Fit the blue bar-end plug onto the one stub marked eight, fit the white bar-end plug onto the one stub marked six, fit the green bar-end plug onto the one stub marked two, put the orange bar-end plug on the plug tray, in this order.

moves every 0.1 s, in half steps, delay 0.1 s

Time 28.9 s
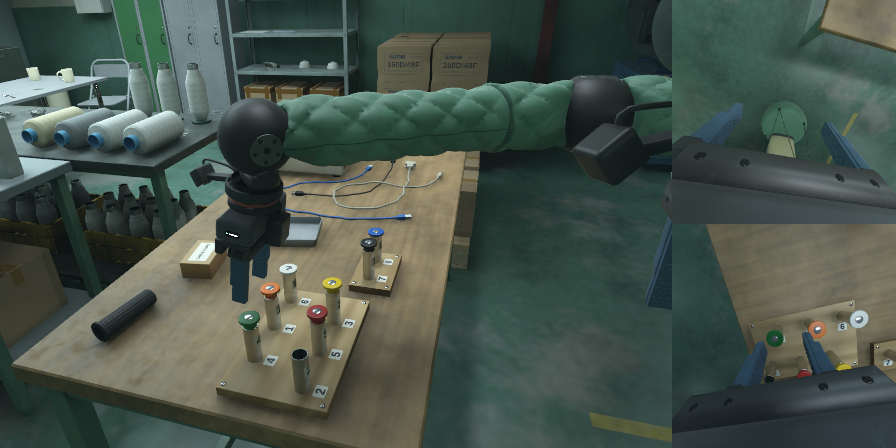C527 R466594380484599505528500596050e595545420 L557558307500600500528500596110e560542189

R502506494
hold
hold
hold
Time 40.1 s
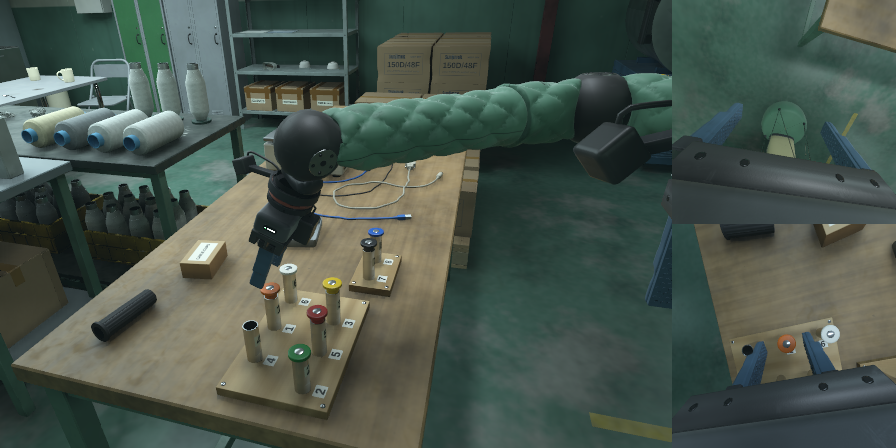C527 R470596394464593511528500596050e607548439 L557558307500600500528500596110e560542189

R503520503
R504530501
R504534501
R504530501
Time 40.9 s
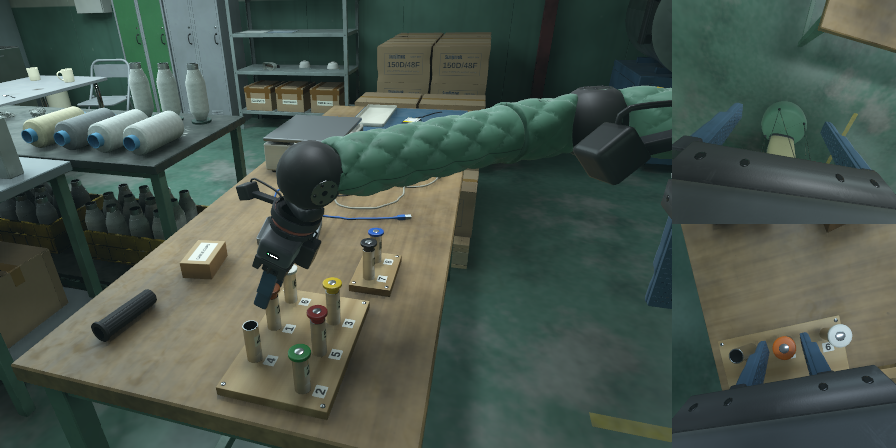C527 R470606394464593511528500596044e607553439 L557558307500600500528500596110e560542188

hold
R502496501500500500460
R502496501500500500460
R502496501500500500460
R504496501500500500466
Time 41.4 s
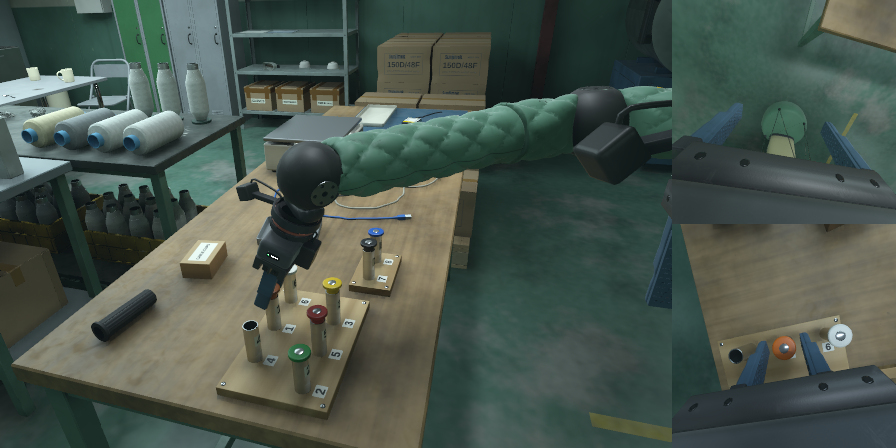C527 R470606394464593511528500596034e607553439 L557558307500600500528500596110e560542188

hold
hold
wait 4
R504492501
R504486501
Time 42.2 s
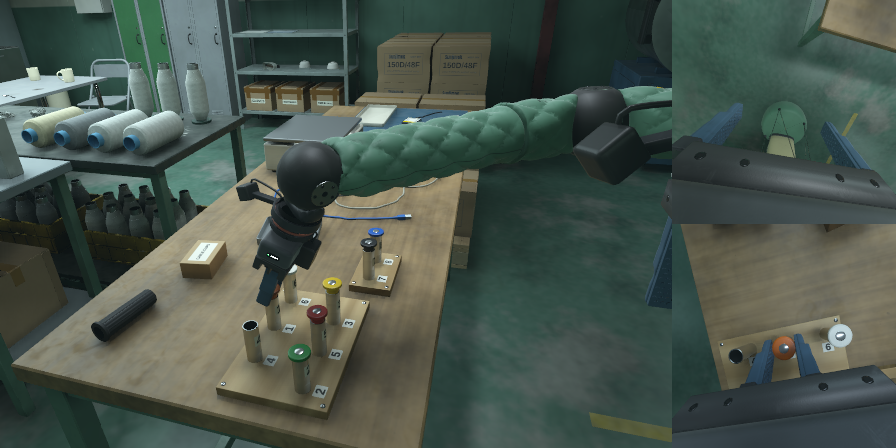C527 R470606394464593511528500596028e607553439 L557558307500600500528500596110e560542188

R504482501
R504478501
R504482501
R502484501
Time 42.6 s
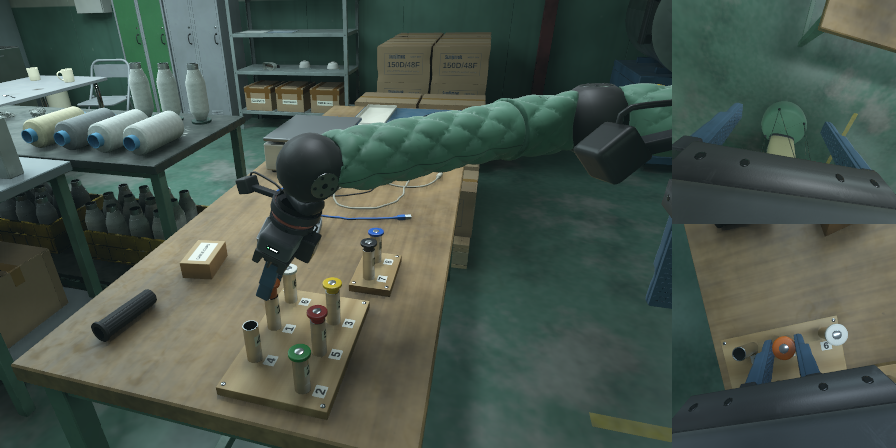C527 R470603394464593511528500596028e607552439 L557558307500600500528500596110e560542188

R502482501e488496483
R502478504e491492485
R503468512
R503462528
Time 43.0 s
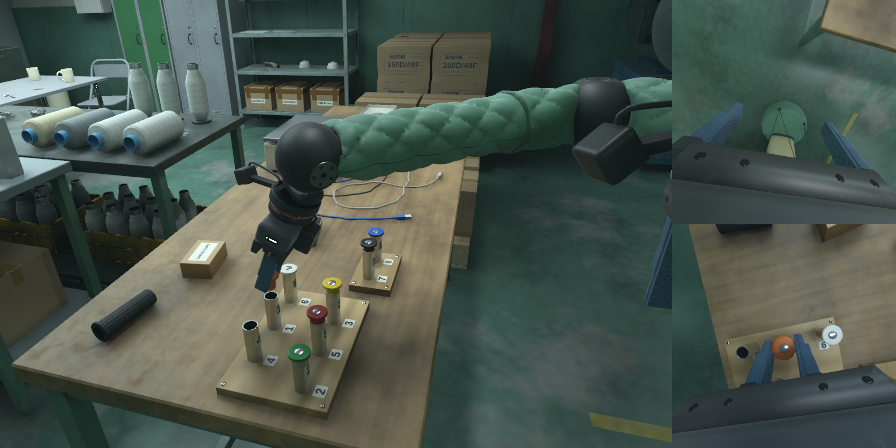C527 R470599395464593511528500596028e607550439 L557558307500600500528500596110e560542188

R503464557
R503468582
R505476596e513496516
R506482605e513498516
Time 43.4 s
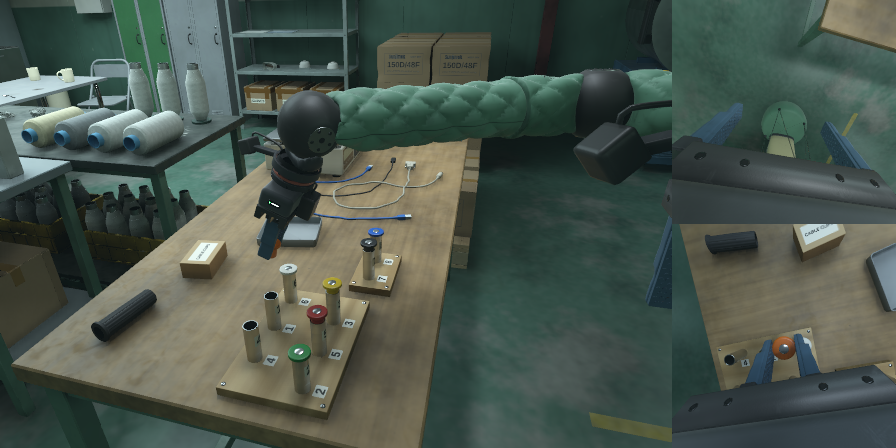C527 R470592409464593511528500596028e610547443 L557558307500600500528500596110e560542188

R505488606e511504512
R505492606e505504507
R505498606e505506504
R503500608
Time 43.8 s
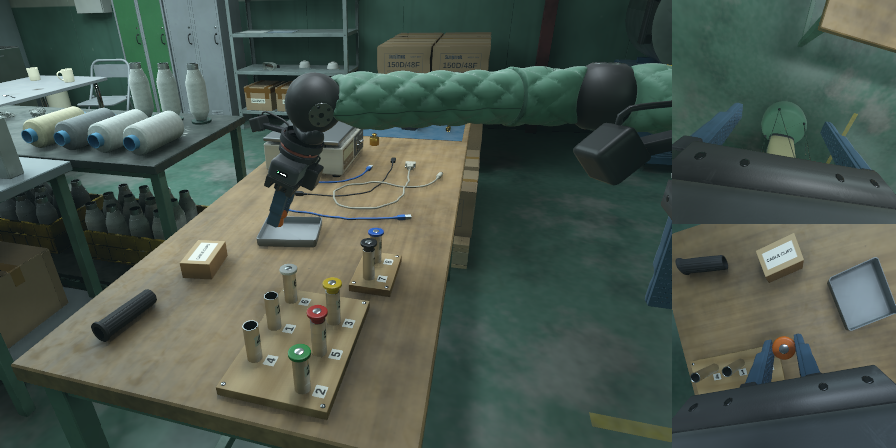C527 R470591432464593511528500596028e615545450 L557558307500600500528500596110e560543188

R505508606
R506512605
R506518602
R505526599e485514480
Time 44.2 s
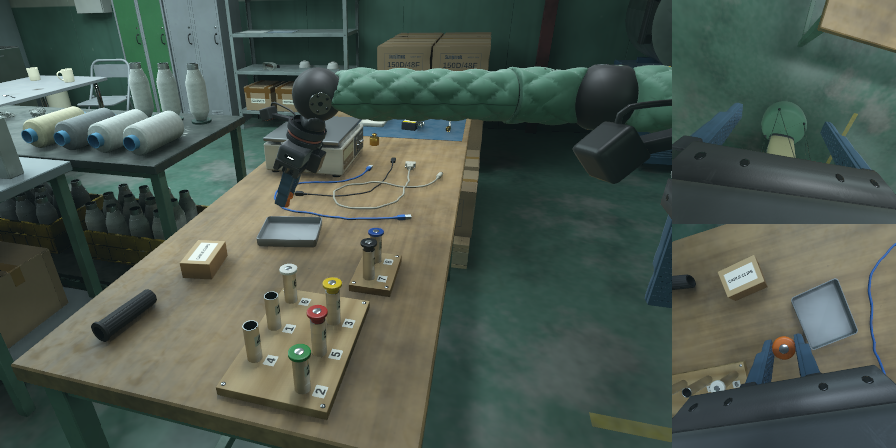C527 R471594456464593510528500596028e618547453 L557558307500600500528500596110e560542188

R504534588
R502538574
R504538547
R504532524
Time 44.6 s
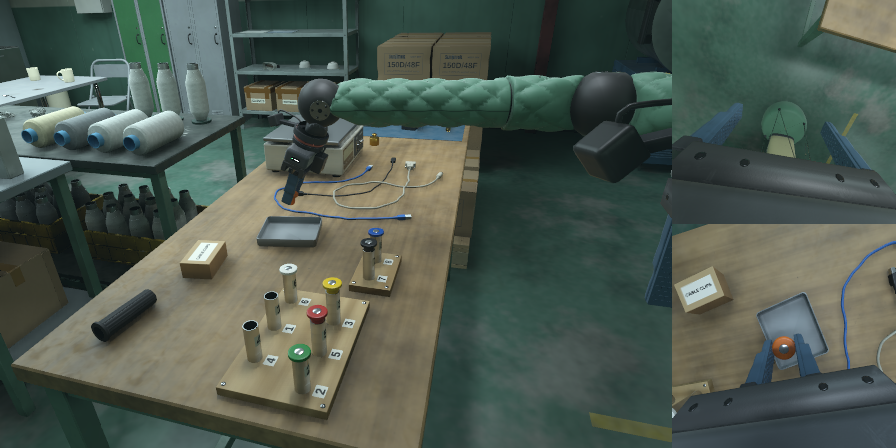C527 R471602474464593510528500596028e618550453 L557558308500600500528500596110e560542188

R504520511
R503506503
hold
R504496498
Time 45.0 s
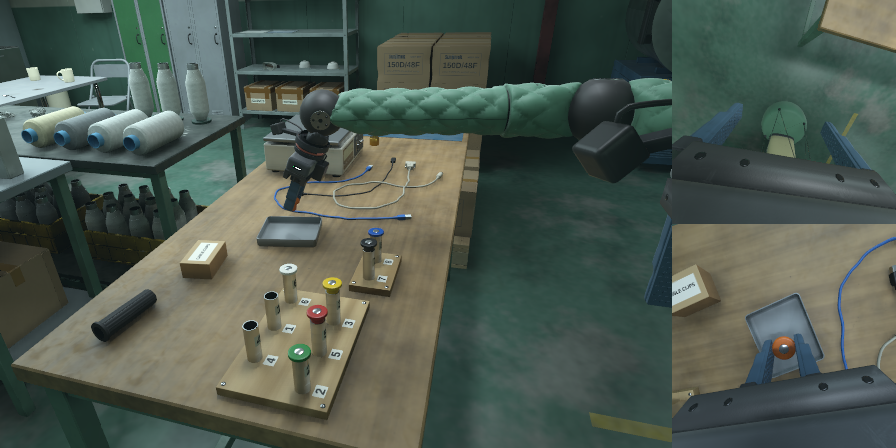C527 R471607477464593511528500596028e618552452 L557558308500600500528500596110e560542188

hold
hold
R507508495498500496500
R512522492495500491500
R516540490493500479500
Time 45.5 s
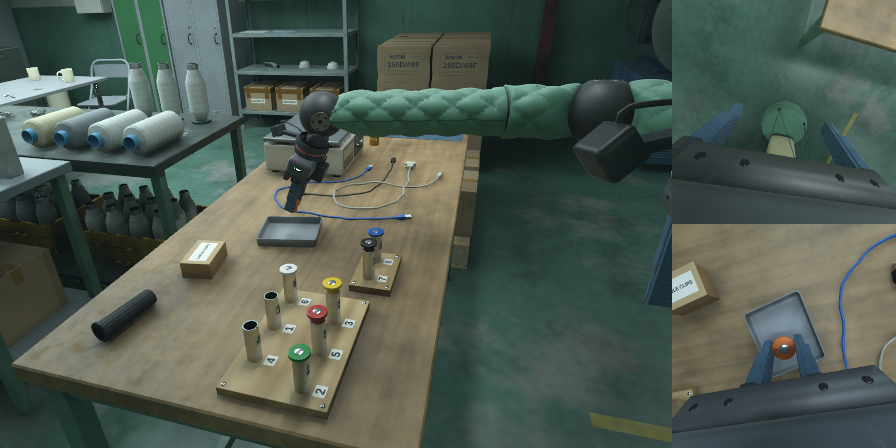C527 R472608476466594510528500596028e617553452 L557558308500600500528500596110e560542188

R520552488491500473500
R517548488493500479500
R512536494
R510518498
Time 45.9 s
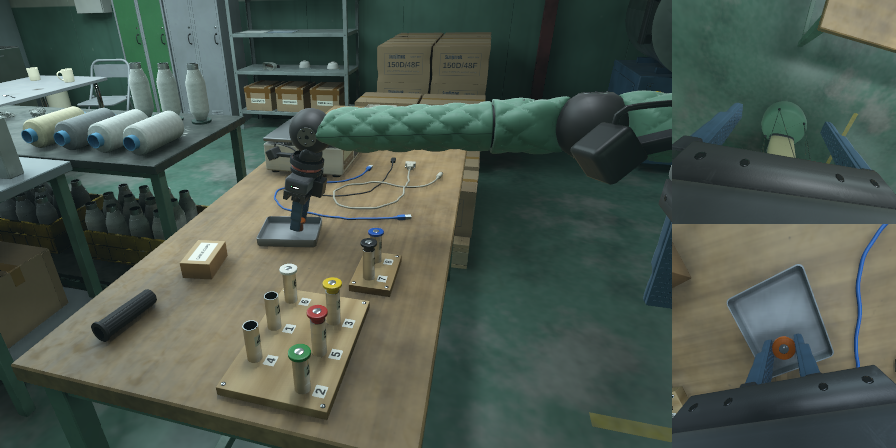C527 R474619475481598504528501596028e609556442 L556558308500600500528500596110e560542189

R508506496
L504496501
R505498497
hold
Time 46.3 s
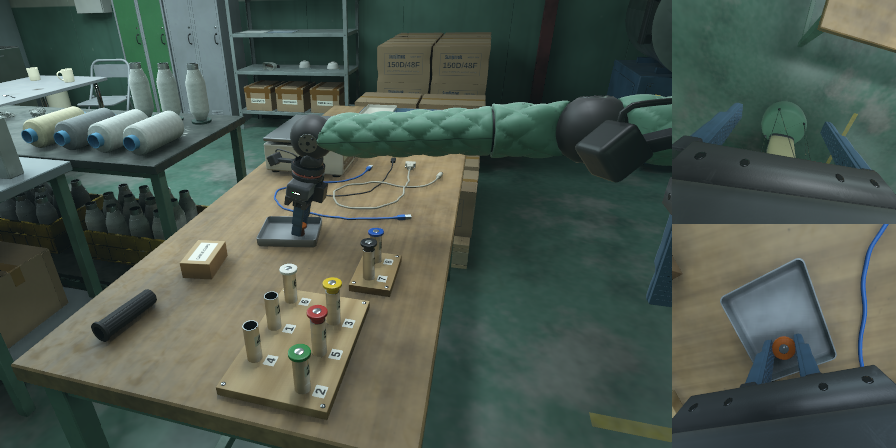C527 R475621475481598505528501596028e609557441 L557558308500600500528500596110e560542188

hold
R505498497500500500513 L501498498
hold
hold
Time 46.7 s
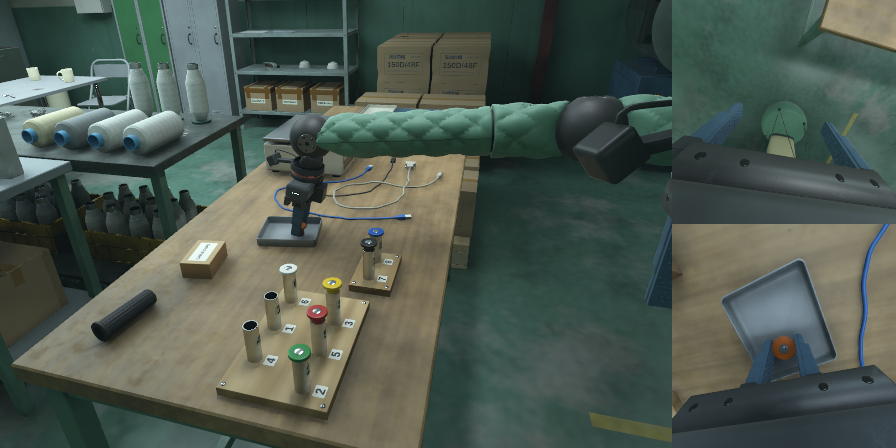C527 R474621475481598505528501596028e609557441 L557558307500600500528500596110e560542188

hold
hold
hold
hold
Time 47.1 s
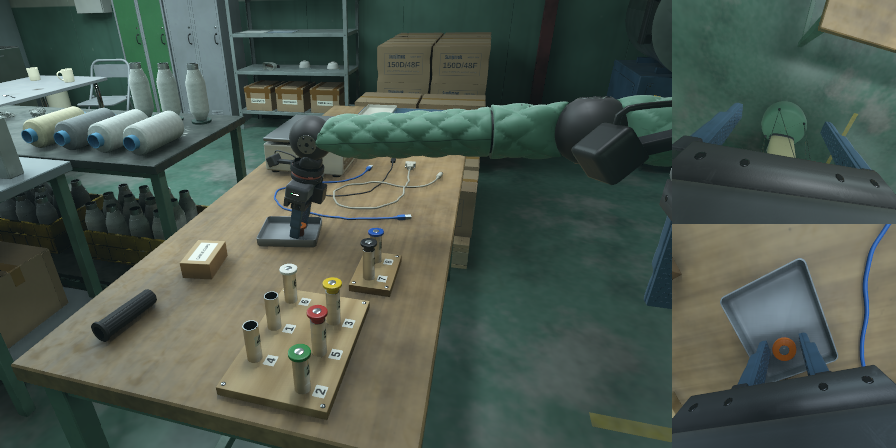C527 R474622475481598505528501596041e609557441 L557558307500600500528500596110e560542188

hold
R507482498
R507464498
R506440499
R506418499e472460467
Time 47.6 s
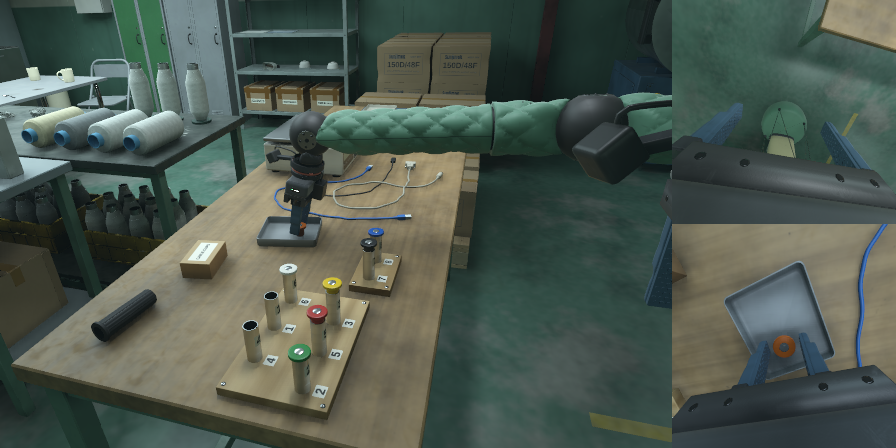C527 R474619475481598505528501596041e609556442 L557558307500600500528500596110e560542188

R510402498e476454476
R515394497e484456485
R524392499e495454496
R532394502
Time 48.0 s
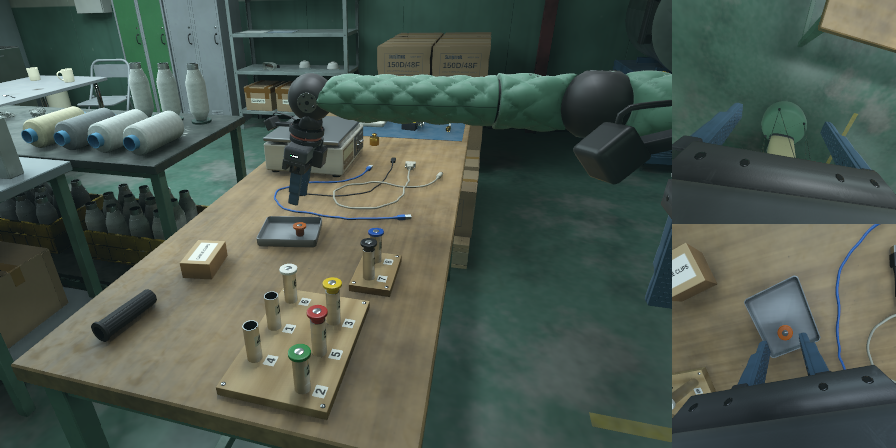C527 R475599474481598505528501596041e612546446 L557558307500600500528500596110e560542188

R541412500
R545438498
R538458500
R527478498
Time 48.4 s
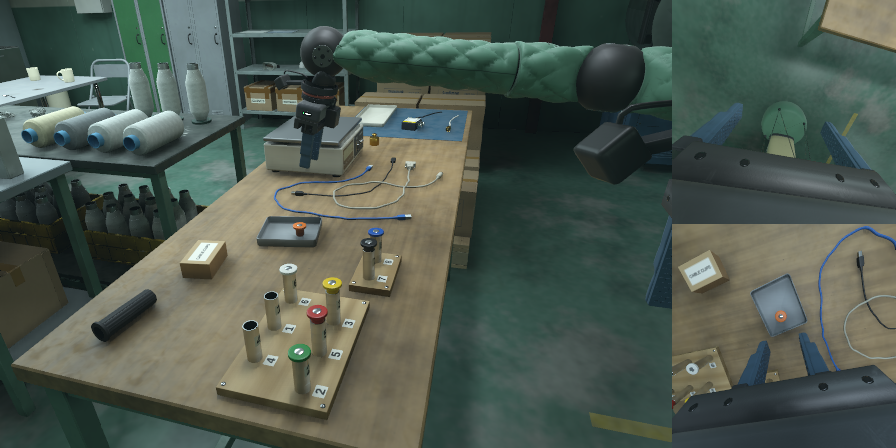C527 R483580475481598505528501596041e621539456 L557558307500600500528500596110e560542188

R515492497
hold
hold
hold
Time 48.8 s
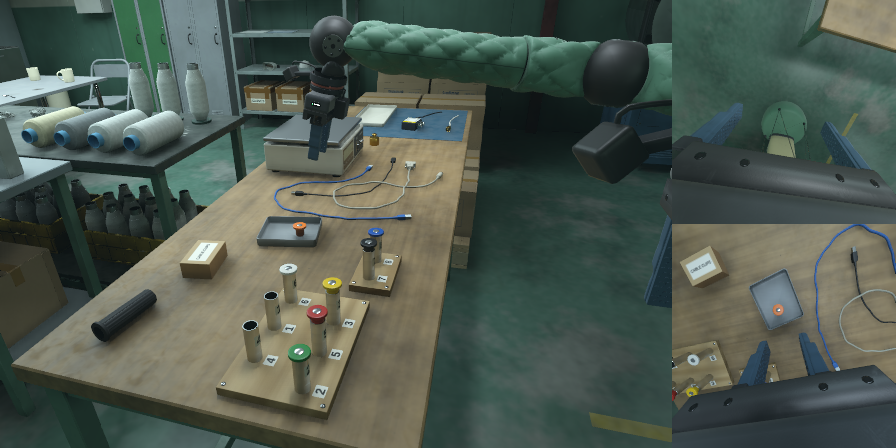C527 R487578475481598505528501596041e624538459 L557558308500600500528500596110e560542188

R504496498
hold
hold
hold
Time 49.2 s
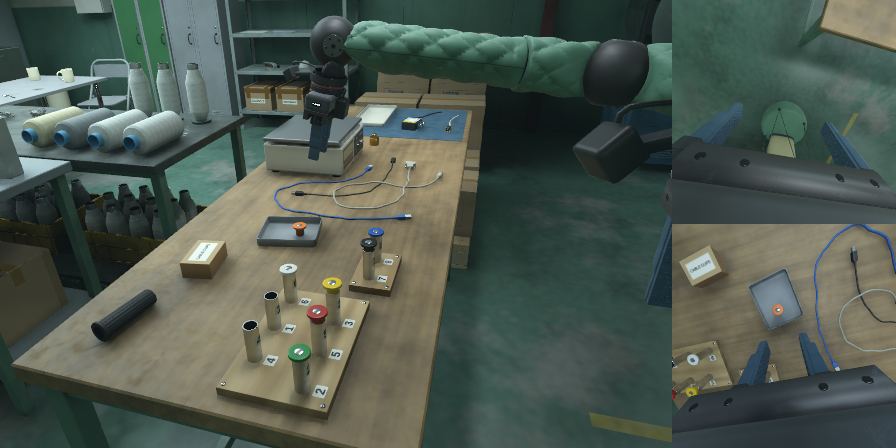C527 R487578475481598505528501596041e624538460 L557558308500600500528500596110e560542188

hold
hold
hold
hold
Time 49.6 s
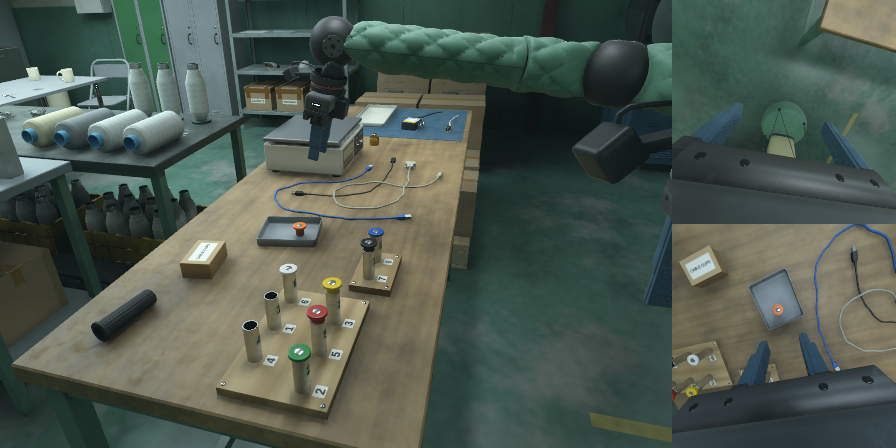C527 R487578475481598505528501596041e624538460 L557558308500600500528500596110e560542188

hold
hold
hold
hold
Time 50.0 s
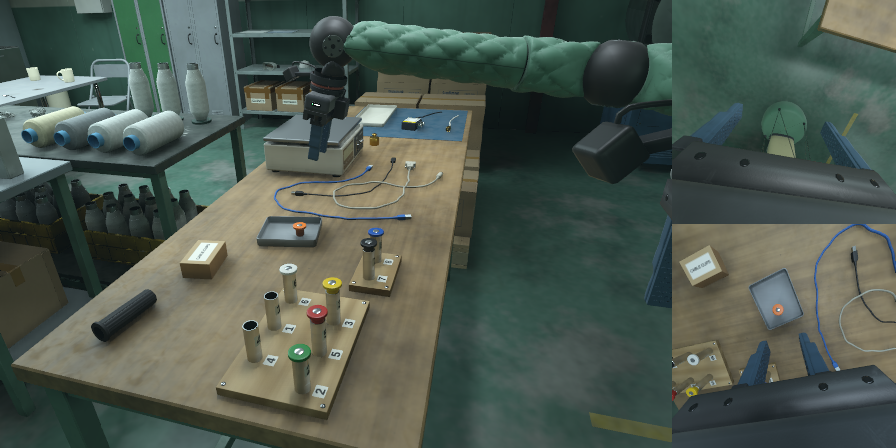C527 R487578475481598505528501596041e624538460 L557558308500600500528500596110e560542188

done
